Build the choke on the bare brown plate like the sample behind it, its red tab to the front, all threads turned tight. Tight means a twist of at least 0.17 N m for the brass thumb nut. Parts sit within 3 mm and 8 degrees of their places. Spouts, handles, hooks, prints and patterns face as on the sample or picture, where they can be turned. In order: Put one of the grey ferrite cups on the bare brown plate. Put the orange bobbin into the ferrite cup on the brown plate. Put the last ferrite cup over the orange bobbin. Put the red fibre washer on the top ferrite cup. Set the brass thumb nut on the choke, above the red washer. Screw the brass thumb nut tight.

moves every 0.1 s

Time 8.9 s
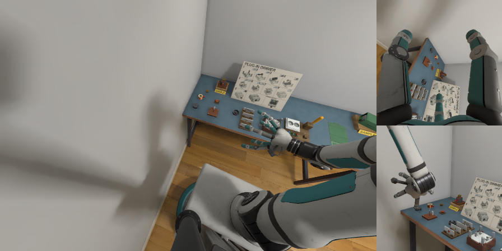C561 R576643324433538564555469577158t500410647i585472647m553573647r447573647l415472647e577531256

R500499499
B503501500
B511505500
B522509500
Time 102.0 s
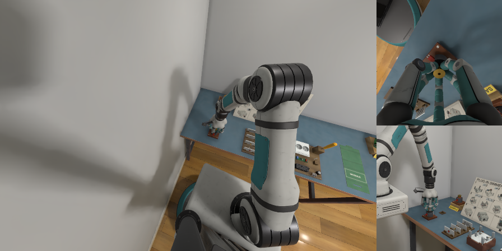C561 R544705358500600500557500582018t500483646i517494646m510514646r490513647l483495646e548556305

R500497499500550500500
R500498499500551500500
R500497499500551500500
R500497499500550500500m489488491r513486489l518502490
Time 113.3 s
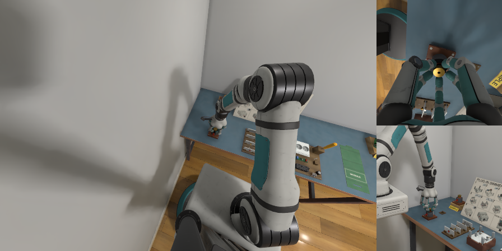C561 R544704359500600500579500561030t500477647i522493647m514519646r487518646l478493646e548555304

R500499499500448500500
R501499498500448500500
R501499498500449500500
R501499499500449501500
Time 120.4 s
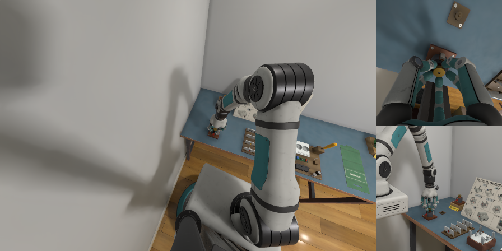C561 R544705359500600500566500425030t500478646i522493646m514519646r486518646l479493646e548555304

R500499498500450500500m500500501
R501499499500449501500t500499500
R501499499500449501500
R501499499500448500500
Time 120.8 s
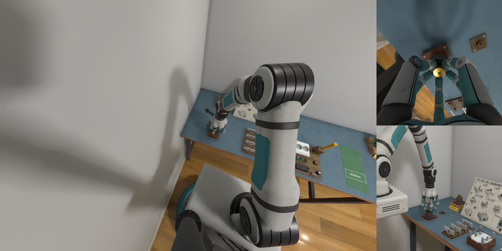C561 R544705359500600500599500483031t500477646i523493646m514519647r486519646l479493646e548555304

R500499499500448500500
R500499499500449500500
R500499498500449500500
R501499498500449500500
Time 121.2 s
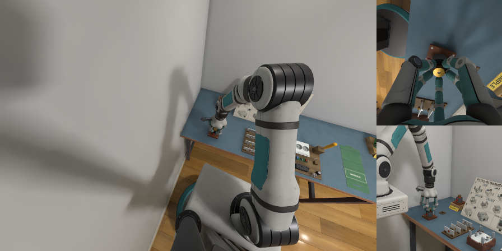C561 R544705359500600500575500566031t500477646i523493646m514519647r486519646l479493646e548555304

R501499499500448501500
R500499499500448501500
R500499499500449500500
R501499499501449500500
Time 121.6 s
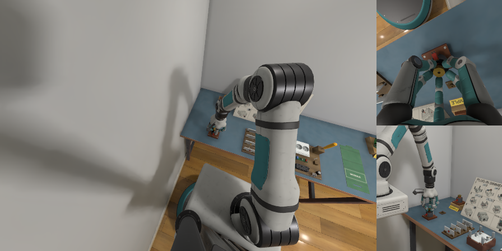C561 R544705359500600500506500600031t500477646i523493646m514519647r486519646l479493646e548556304

R501499499501449500500
R500499498500449500500
R500499498500448500500
R500499499500448500500
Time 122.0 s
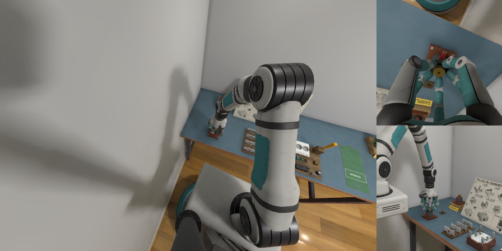C561 R544705359500600500433500575031t500477646i523493646m514519647r486519646l479493646e548555304

R501499499500449500500
R501499499500449500500
R501499499500448500500
R500499499500448500500
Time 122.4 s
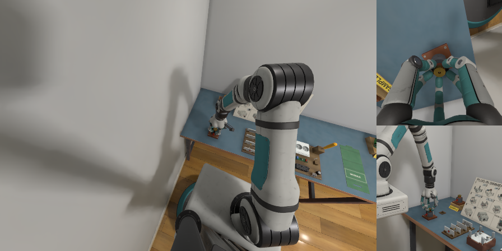C561 R544705359500600500401500515031t500477646i523493646m514519647r486519646l479493646e548556304

R500500498500449500500
R500500498500449500500
R500499499500449501500
R501499499501455501500
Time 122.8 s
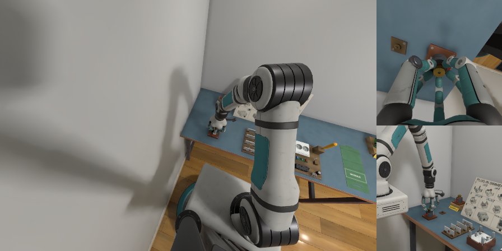C561 R544705359500600500426500433031t500477646i523493646m514519647r486519646l479493646e548556305

R501499499501465500500
R501499499500478500500
R500499499500491500500
hold
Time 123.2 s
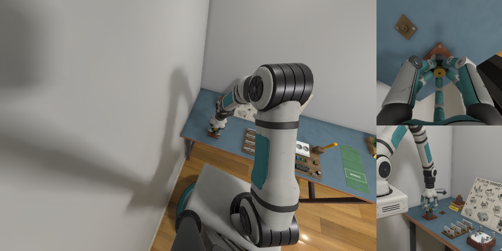C561 R544705359500600500454500411031t500477646i523493646m514519647r486519646l479493646e548556305

hold
Rm499499499l499500500
R501499498500501500500t500503500i497501500m497497499r502498500l502501500
Rt500504500i495501500m497496500r503497500l503501501
R500498499500502500500t500504500r503497500
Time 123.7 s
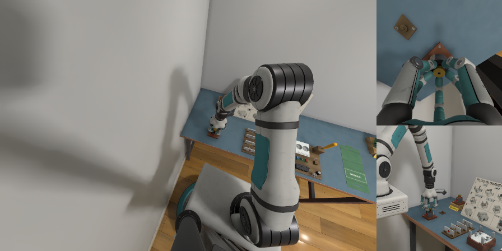C561 R544705358500600500454500411026t500479646i521493647m512517646r487517646l480493646e548556305

R500498499500504500500t500504500i495502500m497496500r503496500l504501500
R500499499500508500500t500504500i495502500m497496500r503496500l505502500
R501499499500513500500t500499500i500500499m499499500r500499500l505502500
R500500499500521500500t500503498i495502497m496496497r503496497l505501497
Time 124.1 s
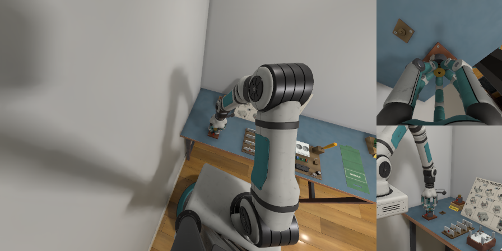C561 R544705359500600500443500418021t500482647i518494648m511515648r489516647l482495648e548556305

R500500499500530500500t500509495i487505492m491489492r507489493l512503492
R501499499500539500500t500511495i483506491m489487491r509487492l515504491
R501499499501546500500
R500499499501550500500t500510495i484506491m489487491r509488492l515504492
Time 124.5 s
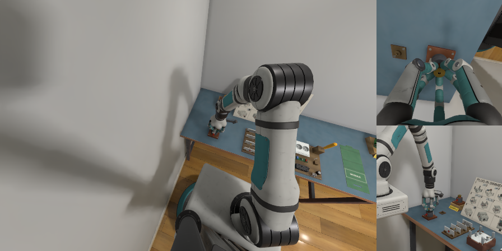C561 R544705359500600500408500462019t500483646i517494646m511514647r490514646l483496646e548556304

R500499499500550500500t500509495i485506492m490488491r508488492l514503492
R500499499500550500500
R500499499500551500500m489489491l515502492
R501498499500551500500i485507491
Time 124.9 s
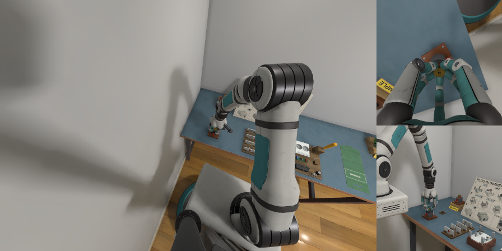C561 R544705359500600500404500528018t500483646i517493647m512512646r491514646l483496646e548556305

R501498499500550500500m488490492r506488493l515501492
R500499498500550500500t500510494i484508490m486489491r506487492l516501492
R500498498500549500500t500512493i482509489m484488489r507485491l518501490
R500498499500541500500t500513493i481510488m483487488r508483490l520501489
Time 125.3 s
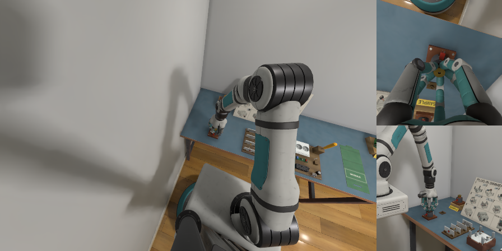C561 R544705359500600500450500586018t500483646i516492646m513512646r492515646l483497646e548556304

R500498499500531500500t500514492i481511487m481487487r507481489l521500488
R500498499500518500500i482513487m479488487r505481489l521499488
Rm478489487r504480489l520498489
hold
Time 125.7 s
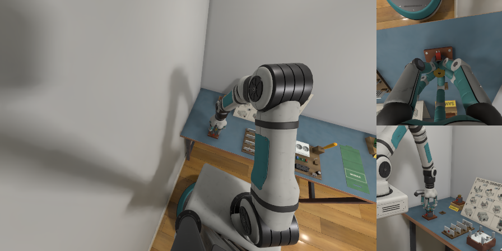C561 R544705358500600499485501599019t500483646i514491646m514510646r494516646l483498646e548556305

Ri484515488m477491487r503478488l521497488
Rt500511494i487508492m485490491r506486492l516498492
Rt500504499i496504498m494497498r501494498l506499498
Rt500499500i501500500m500501500r499500500l500501500
Rm500501500r499500500l499500500
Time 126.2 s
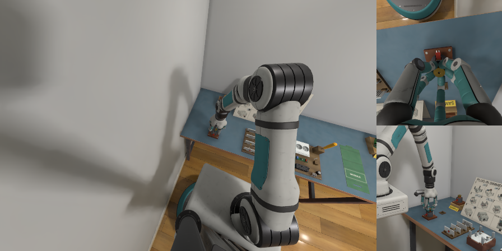C561 R544705359500600500485500599022t500481647i516490646m516511647r494517646l482498647e548556305

Rt500500499i501501499r499500499
Rt500500499m500501499r499500499l500499499
Rt500498499i503500499m501503499r498502499l498498499
Rt500496499i504499499m502505499r497503500l496498499
Ri503499500m501504500
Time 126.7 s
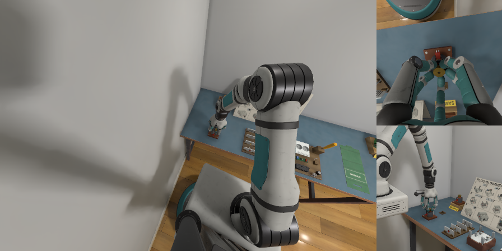C561 R544705359500600500486500599027t500478646i518490645m517513646r492519645l480496646e548556305

Rt500498501i503501501m500504501r497501501l498498501
Ri503502501m498503501r497500501l499498501
Rm498503501r496500501l500498501
hold
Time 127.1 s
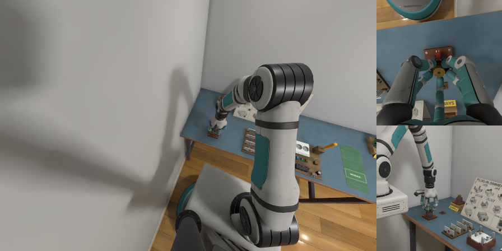C561 R544705359500600500486500599031t500476647i522491646m515518647r488520646l477494647e548556305

Ri501501500m499502500r498500500l500499500
Rr499500500
Rt500502500i500501501m498499500r500498500l502500500
Rt500505500i497502500m497496500r502496500l505501500
R500499499501501500500t500505500i496502500m497496500
R500499499501502500500t500505500i495502500m497496500r503496500l505502500
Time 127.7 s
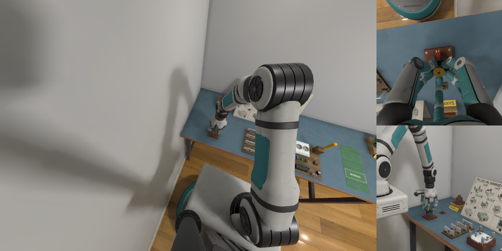C561 R544705359500600500487500599025t500480647i520493646m512516647r488517647l481494647e548556304

R500499499500504500500t500500499i496501500m497496500r503496500l505502500
R501499499500508500500i495501500m497496500r503496500l505502500
R501499499500513500500t500502499i498501499m498499499r501498499l503501499
R500500498500521500500t500509497i491504495m494493495r505493495l510503494
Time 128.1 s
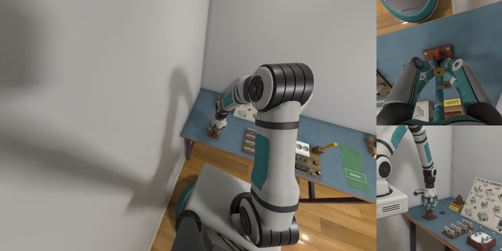C561 R544705359500600500499500600022t500480646i518493647m511514648r490515647l483495648e548556304

R500500498500527500500t500514494i484507489m489486489r510486489l518505488
R501499499500522500500t500515492i480509486m486483486r512481486l523505485
R500499499500515500500i481510487r510481487l522502486
R500498499501517500500m484486487r508481488l522499487
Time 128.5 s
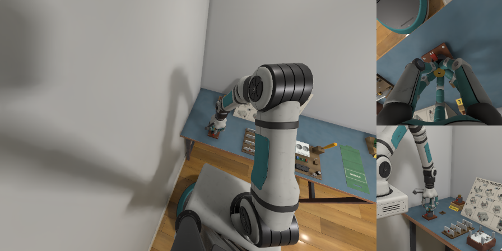C561 R544705358500600500531500595018t500483646i516491646m513511646r493515646l483499646e548556305

R500498499501521500500i482512488m483487488l522498488
R500498499500515500500t500514492i483513488m481488488r506481489l522496488
R500498499500506500500i483514488m480489488r504480489l522494488
Ri483515488m479490488l522492489
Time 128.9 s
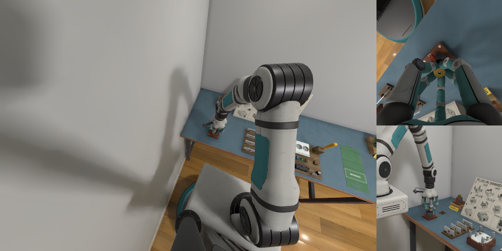C561 R544705358500600500549500587018t500483646i516491646m514510646r495516645l484501646e548556305

Rr503479489l523491489
Rt500511494i486508491m486490491r506486492l518497491
Rt500504498i495504497m494497497r501495497l506498497
Rt500499500i500499500m501500500r501500500l500501500
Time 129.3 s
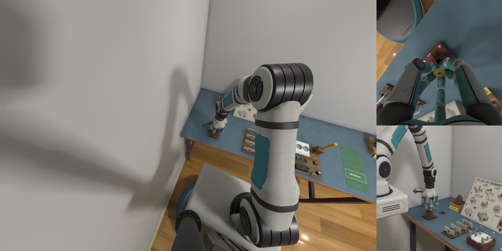C561 R544705358500600500549500587019t500483646i516490646m514510646r495516646l483501646e548556305

Ri501500500r499500500
Rt500499500m500501500r499500500l500499500
Ri501501499r499500499l500499499
Rt500498499i503500499m501503499r498502499l498498499
Rt500496499i504499500m502504499r497503499l496497499
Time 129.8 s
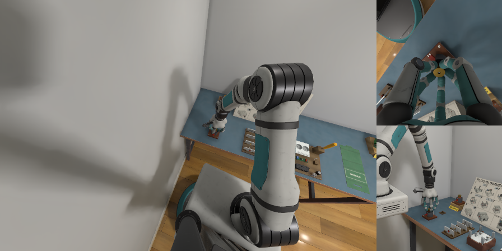C561 R544705359500600500550500587024t500480646i518490645m516512646r493518645l480501646e548556304

Rm502503500
Rt500498500i502500500
Ri501502501m499503501r497500501l499497501
Rt500500501i502502501m498504501r496499502l499496501
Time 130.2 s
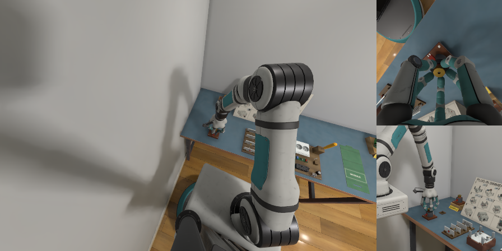C561 R544705359500600500550500587030t500477646i521490646m516516646r489521645l477497646e548556304

Rt500499501i502502501l500496501
Rm499502500l500497500
Rm499502500r499499500l500498500
Rt500502500i498501500m498499500r500497500l502499500
R500499499500501500500t500505500i495502500m496497500r503495500l504501500
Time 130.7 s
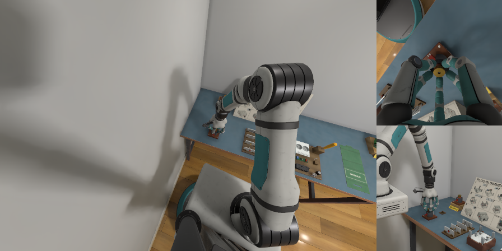C561 R544705359500600500550500587031t500476647i522492647m514519647r487519647l478493646e548556304

Rt500505500m497496500l504501500
R501499499500502500500t500505500i495502500m497496500r503495500l505501500
R501499499500504500500t500505500i495502500m497496500r503495500l505501500
R501499499500508500500t500500499i495502500m499500500r500499499l505501500
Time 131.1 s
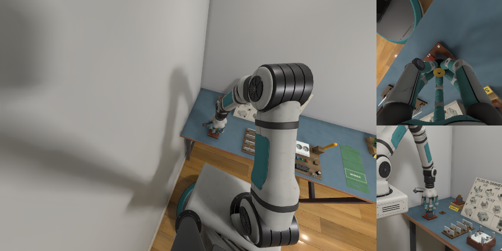C561 R544705359500600500553500585022t500481647i517494647m511515647r489515648l482494647e548556305

R500499499501513500500t500504497i494502496m496495496r504494496l505502497
R500500499501521500500t500510494i487505491m491489492r508487491l512504492
R501499499500526500500t500516492i481508487m488483488r512481487l519505487
R501498499500521501500t500515492i481509487m487484488r511480486l520504487
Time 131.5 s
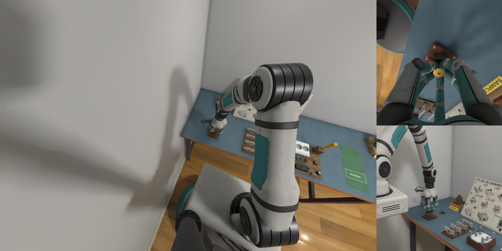C561 R544705359500600500575500566018t500482646i515492646m511512646r493516646l483497646e548556305

R500498499500515501500i482511487r508479487l520502488
R500498499500518500500i482513487m485487489l520500489
R500498499500522499500i483514488r505478488l520498489
R500498499500515500500i484516488m484489489r504477488l521496489
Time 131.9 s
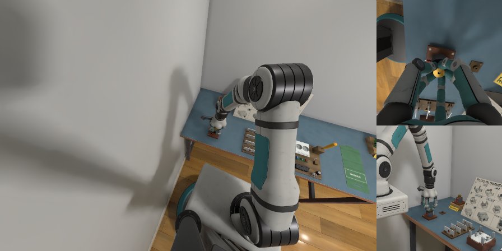C561 R544705359500600500590500543018t500483646i514489646m513510645r495517646l483499645e548556305

R500498499501506500500i485518487m482490489r503476487l521494489
Ri485519487m481491489r502475487l521493489
R500498499500501500500i485520487r501475487l521492489
Ri486521487r501474487l522491489
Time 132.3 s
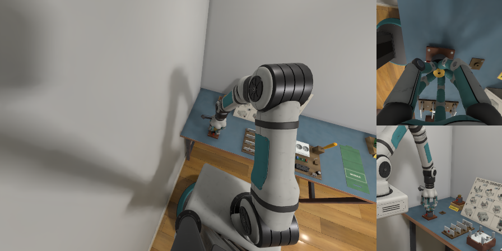C561 R544705359500600500592500539018t500483646i513489646m513510645r494516646l483499645e548556305

Ri486522487m480492489l522490489
Rt500511494i487515490m488491492r505482490l517496491
Rt500504498i496505497m496497498r502494497l506499497
Rt500499500i500498500m502499500r502500500l500502500
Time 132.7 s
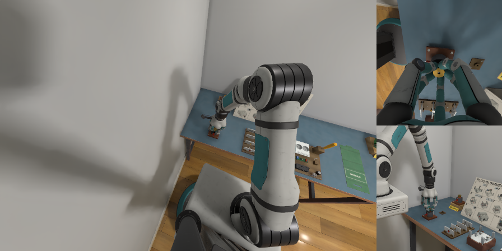C561 R544705359500600500592500538019t500483646i514490646m512511646r493516647l482498646e548556305

Rm501500500r500500499
Ri500499499m501500499r500500499l500500499
Rt500499499i501500499r499500499l500499499
Rt500497500i503500500m502502500r498501500l498498499
Rt500496499i504499500m502503499r497502499l496498499
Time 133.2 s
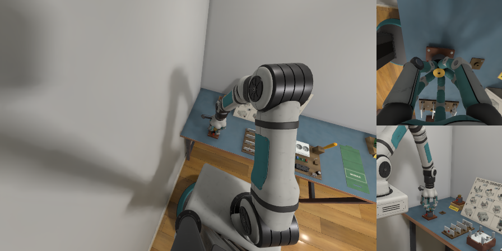C561 R544705359500600500593500538024t500480646i516489645m515512646r492519647l480498646e548556305

Rt500498500m502503500
Rt500499500i503500500r497502500l499499500
Rt500499501i503502501m499503501r497501501l500497501
Ri503503501m498504501r497500501
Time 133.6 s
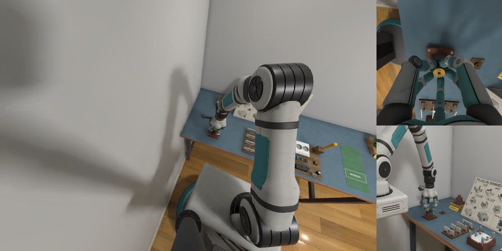C561 R544705359500600500593500538030t500477646i520489646m516515646r489521646l478496645e548556305

Ri503503501r497499501l500497502
Rt500499500i502502500r498499500l499498501
Ri501502500
R501498499t500498500i502501500m501502500r499501500l498499500
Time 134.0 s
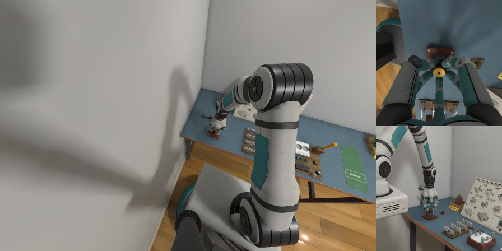C561 R544705359500600500593500538031t500476646i522492646m514518646r486519647l477493647e548556305

R501495499t500495500i505499500m503505500r497504500l495498500
R500491498t500492500i508498500m505507500r495507500l492497500
R500485498t500490500i510497500m506509500r493508500l490496500
R501479499t500489500i511496500m506510500r493509500l489496500
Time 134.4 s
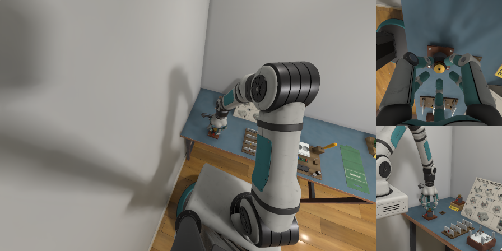C561 R544700358500600500593500538050t500466646i531490646m520526646r481527647l468490647e548553302

R503473499501500500500t500489500i511496500m507510500r493509500l489496500
R507468499503500500500t500489500i511496500m507510500r493510500l489496500
R515465499507500499500t500490500i510497500m506509500r494509500l490497500
R522465499510500499500i507498500
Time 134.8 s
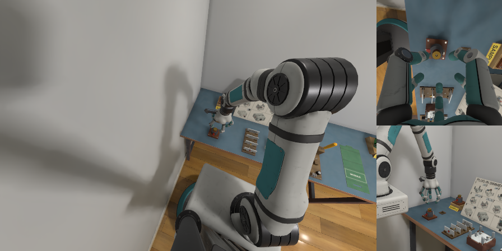C561 R547688359501600506593497538075t500454646i542486646m526537646r474536647l457486647e550545293

R527470499512500499500
R530476500512500498500
R527481500511500498500
R523484500510500499500
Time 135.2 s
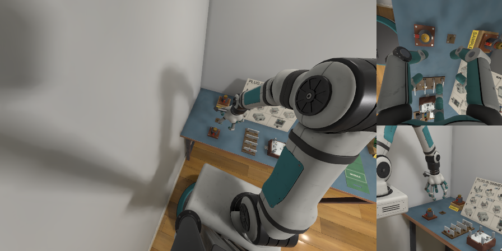C561 R560676360503597525592488536082t500451646i546485646m528540646r472539647l454485647e555537281

R518487499509500499500
R514490499507500499500
R510494499504500499500
R506496499502500499500
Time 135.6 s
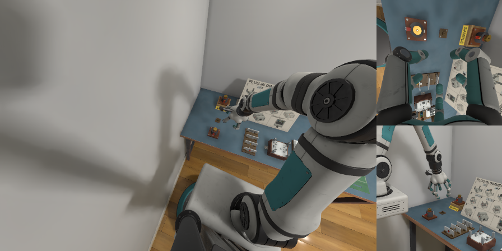C561 R566673361504594533592484535082t500451646i546485646m528540646r472539647l454485647e557534276

R503498498
hold
hold
hold
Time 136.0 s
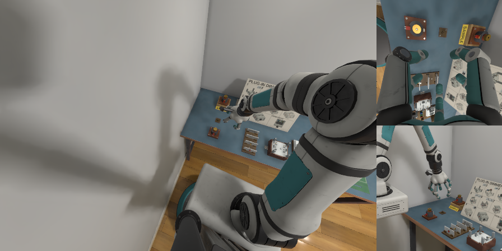C561 R566672360504594534592484535082t500451646i546485646m528540646r472539647l454485647e557534276

hold
hold
hold
hold
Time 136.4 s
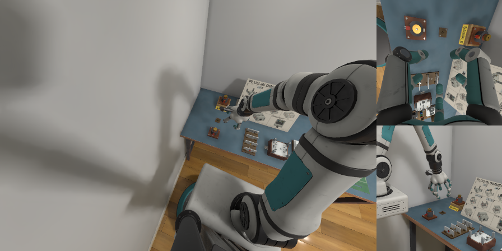C561 R566672360504594534592484535082t500451646i546485646m528540646r472539647l454485647e557534276

done
